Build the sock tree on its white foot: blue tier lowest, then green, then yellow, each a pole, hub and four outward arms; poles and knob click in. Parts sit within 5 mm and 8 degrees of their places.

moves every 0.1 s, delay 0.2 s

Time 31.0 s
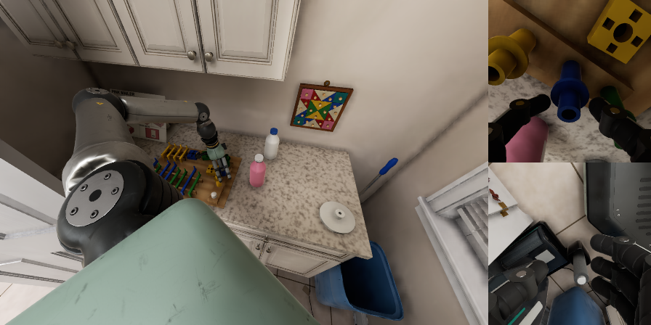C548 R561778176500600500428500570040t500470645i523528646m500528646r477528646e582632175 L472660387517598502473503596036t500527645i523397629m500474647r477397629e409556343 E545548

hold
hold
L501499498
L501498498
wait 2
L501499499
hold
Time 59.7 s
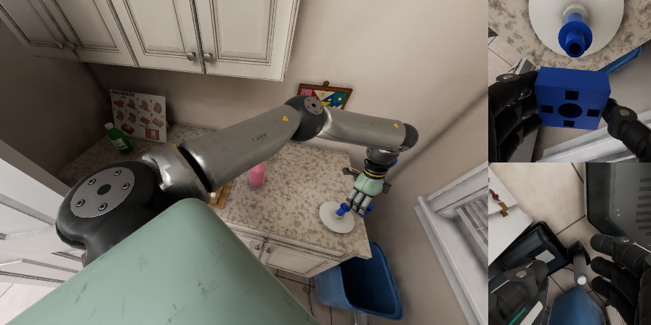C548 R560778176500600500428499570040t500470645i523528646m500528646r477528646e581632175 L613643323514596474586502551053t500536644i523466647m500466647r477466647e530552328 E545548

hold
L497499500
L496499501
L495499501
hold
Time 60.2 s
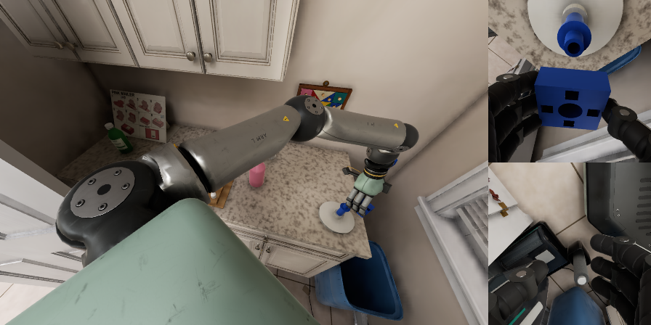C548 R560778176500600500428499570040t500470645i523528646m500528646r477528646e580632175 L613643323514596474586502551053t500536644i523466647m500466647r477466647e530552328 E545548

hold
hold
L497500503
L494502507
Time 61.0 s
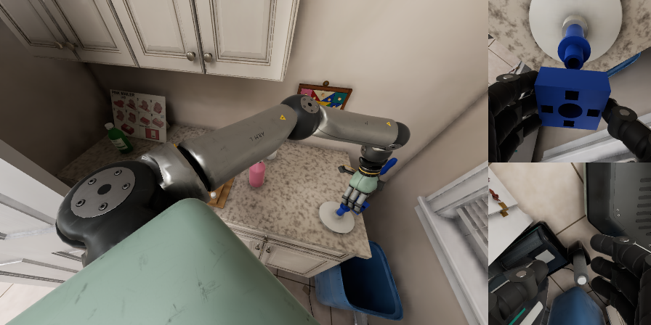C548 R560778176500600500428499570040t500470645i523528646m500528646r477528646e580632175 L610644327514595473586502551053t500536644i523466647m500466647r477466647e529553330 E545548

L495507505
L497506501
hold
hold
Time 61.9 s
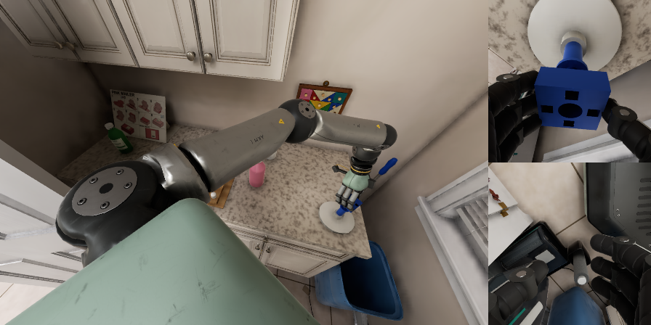C548 R560778176500600500428499570040t500470645i523528646m500528646r477528646e581632175 L608649331513595472586503551053t500536644i523466647m500466647r477466647e528556330 E545548

L498502499
L498503499
L498504499
L497504500
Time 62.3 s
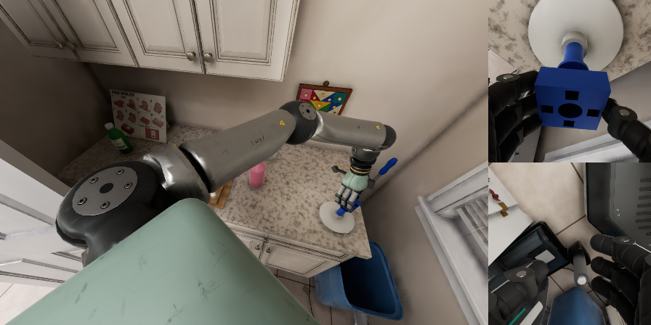C548 R560778176500600500428499570040t500470645i523528646m500528646r477528646e581632175 L608649331513595471586504551053t500536644i523466647m500466647r477466647e529556330 E545548

L497504500
L498504500
L498504499
L498504500
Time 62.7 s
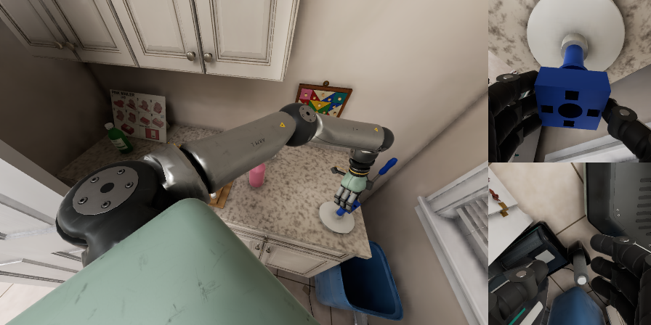C548 R560778176500600500428499570040t500470645i523528646m500528646r477528646e581632175 L608652331513595471586504551053t500536644i523466647m500466647r477466647e529558330 E545548

L498504500
L497503500
L497504499
L498504499
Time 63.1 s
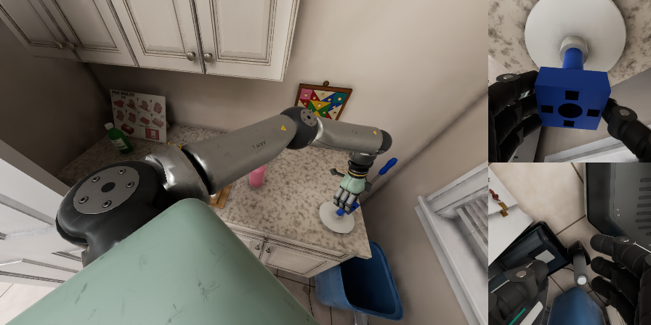C548 R560778176500600500428499570040t500470645i523528646m500528646r477528646e580632175 L608654331513595471586504551053t500536644i523466647m500466647r477466647e529559329 E545548

L498504499
L498503500
L498502500
Lt500463487i500522494m500522494r500522494
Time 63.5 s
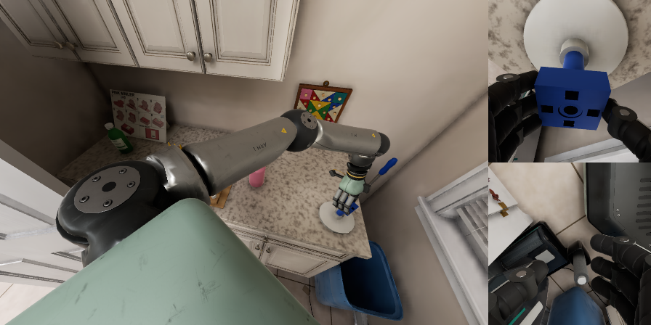C548 R560778176500600500428499570040t500470645i523528646m500528646r477528646e581632175 L608656330513595471586504551053t500536644i523466647m500466647r477466647e530561328 E545548

L498499500
hold
hold
hold
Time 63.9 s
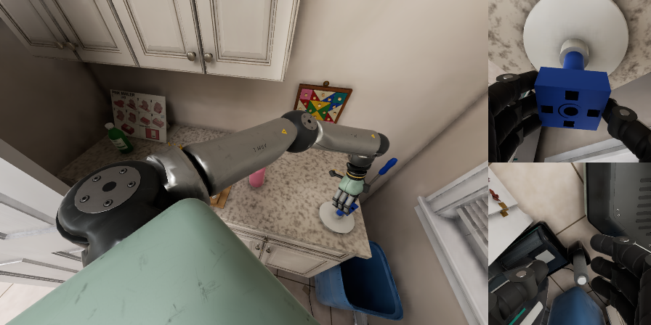C548 R561778176500600500428499570040t500470645i523528646m500528646r477528646e581632176 L608656331513595471586504551053t500536644i523466647m500466647r477466647e530561328 E545548

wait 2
Lt500480496i500511498m500511498r500511498
Lt500501500i500501500m500501500r500501500
Li500499500m500499500r500499500
hold
Lt500499500i500499500m500499500r500499500
Lt500500499i500499500m500499500r500499500
Lt500504500i500495500m500495500r500495500
Lt500509500i500490500m500490500r500490500
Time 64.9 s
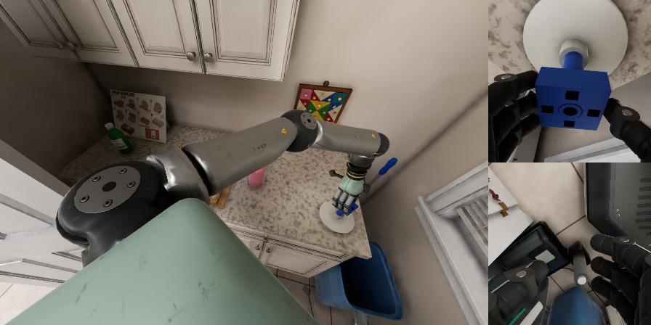C548 R560778176500600500428499570040t500470645i523528646m500528646r477528646e581632175 L608656331513595471586503551058t500539645i523464647m500464647r477464647e530561328 E545548

Lt500510501
Lt500506501i500494500m500494500r500494500
Lt500502500r500498500
hold
hold
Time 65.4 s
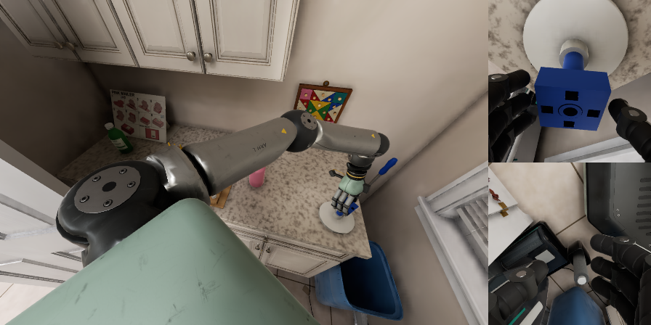C548 R560778176500600500428499570040t500470645i523528646m500528646r477528646e581632175 L608656330513595471586504551075t500548645i523455647m500455647r477455647e530561328 E545548

hold
L498492500
L497485500t500498500i500501500m500501500r500502500
L492480501500498500500t500495500i500505500m500505500r500505500
L483481501500496501500t500491500i500508500m500508500r500508500
L470484503501492501500t500489500i500511500m500511500r500511500
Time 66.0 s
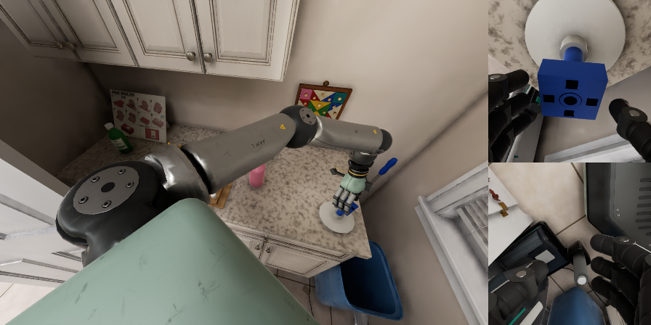C548 R560778176500600500428499570040t500470645i523528646m500528646r477528646e580632175 L608652330513595471586503551074t500546645i523455647m500455647r477456647e529559329 E545548

L457491505502488500500t500488500i500512500m500512500r500512500
L450496507502485499500t500488500i500512500m500512500r500512500
L446500506502484499500t500488500i500512500m500512500r500512500
L446503505502484500500t500488500i500512500m500512500r500512500
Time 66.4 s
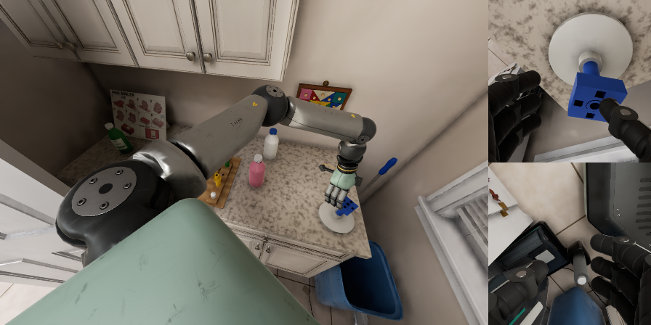C548 R560778176500600500428499570040t500470645i523528646m500528646r477528646e580632175 L594647333517596476577502563051t500536645i523467647m500467647r477467647e513554344 E545548

L447503504502484500500t500496499i500503499m500503499r500502499
L448503504502484500500t500485496i500508498m500508498r500508498e448501516
L447503506501484501500t500498500i500503500m500503500r500503500
L446503507501483502500t500497501
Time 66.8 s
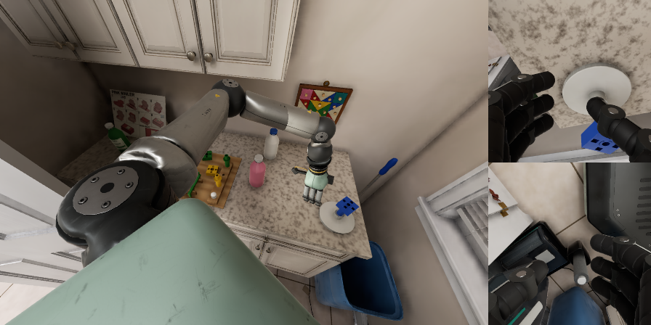C548 R561778176500600500428500570040t500470645i523528646m500528646r477528646e581632175 L571648335523596485559499581030t500525645i523477647m500477647r477477646e488556357 E545548

L447503507501483503500t500491497i500505499m500505499r500505499
L447502507500483503500t500501501i500501500m500501500r500501500
L447502507500482503500t500501501
L447502507500482503500r500498501
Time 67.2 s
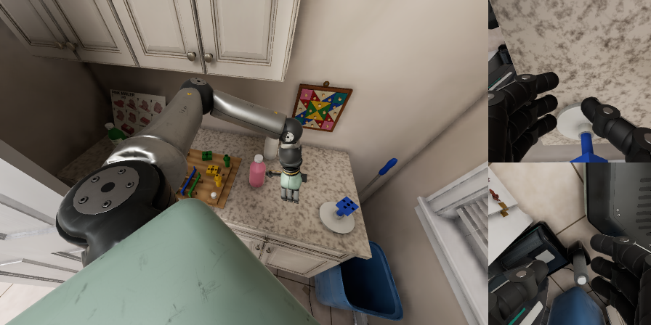C548 R561778176500600500428500570040t500470645i523528646m500528646r477528646e581632175 L549649339523597492536499593018t500518643i523482646m500482646r477482646e466557361 E545548

L448502508500482504500e458498495
L447502509500481504500e458497492
L448501509500481503500e455497489
L448502510499481503500
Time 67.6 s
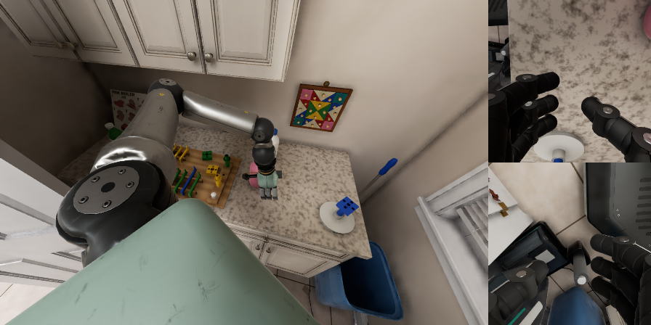C548 R561778176500600500428499570040t500470645i523528646m500528646r477528646e581632175 L526651343520598498509500600021t500520645i523482646m500482646r477481647e446557360 E545548

L447503510499480504500
L447503511499480504500
L448503511499480504500
L449504511499480504500
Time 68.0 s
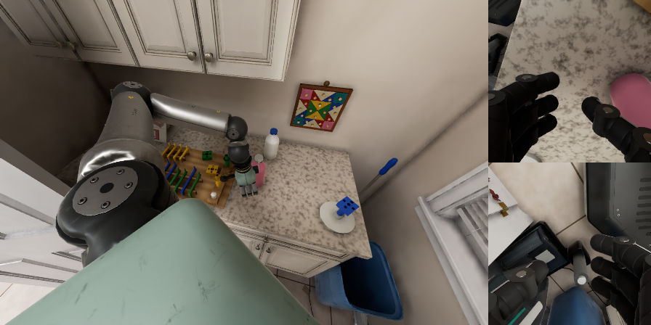C548 R561778176500600500428500570040t500470645i523528646m500528646r477528646e582632175 L503652347515599503479501598021t500521645i523482646m500482646r477481647e426556353 E545548

L449504512498479504500
L450505512497479503500
L448506512497479503500
L449506511496480503500
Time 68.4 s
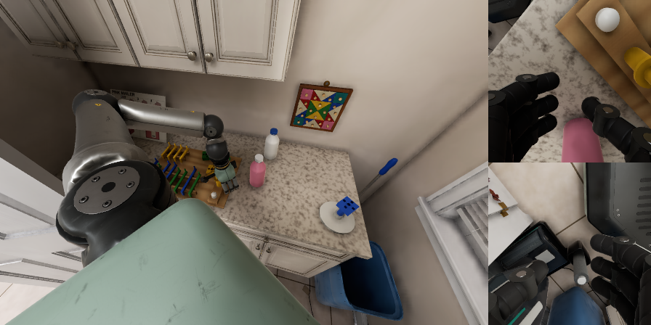C548 R561778176500600500428500570040t500470645i523528646m500528646r477528646e582632175 L484653352510599504454501589021t500521645i523482646m500482646r477481647e408556343 E545548

L449506511495480503500
L450507511495480503500e482501477
L449507512495479502500
L450507512495479502500
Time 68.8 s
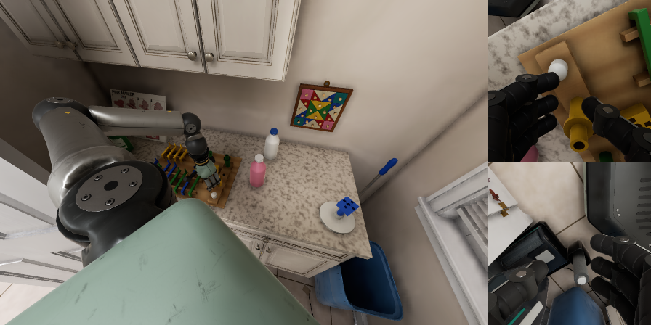C548 R561778176500600500428500570040t500470645i523528646m500528646r477528646e582632175 L458657359505600498426505567021t500521645i523482646m500482646r477481647e396556331 E545548

L449508511495479502500
L453508511496481501500
L459508509497483501500
L470509506498488501500e498501496
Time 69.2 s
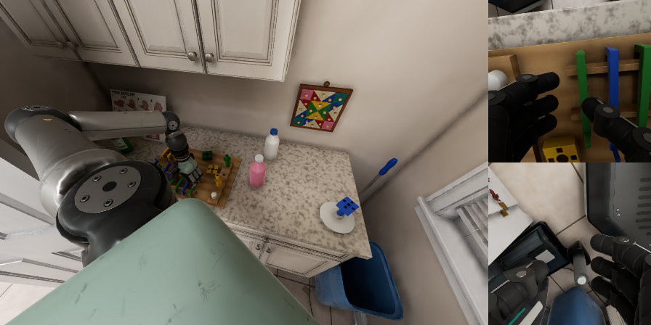C548 R561778176500600500428500570040t500470645i523528646m500528646r477528646e582632176 L436661364504600492409507540021t500521645i523482646m500482646r477481647e390556322 E545548

L484509503499493501500e500503499
L495504501
hold
hold
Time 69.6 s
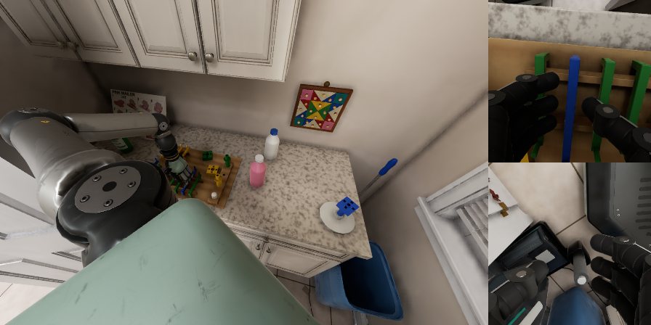C548 R562778176500600500428500570040t500470645i523528646m500528646r477528646e582632176 L426665367505599489403508525021t500521645i523482646m500482646r477481647e389556320 E545548

L500499498
hold
hold
L501499498
L503499498
